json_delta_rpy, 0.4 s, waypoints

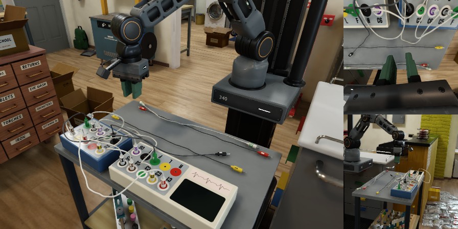R 553 -196 1049, 1 1 -100, 21 -98 0, 22. Base. Camera 1004 283 1372, -69 -50 -53, -59 81 1

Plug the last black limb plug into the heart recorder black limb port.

{"arm": {"position": {"x": -36.8, "y": 80.8, "z": -29.5}, "rotation": {"roll": -4.2, "pitch": 17.5, "yaw": -18.5}}}
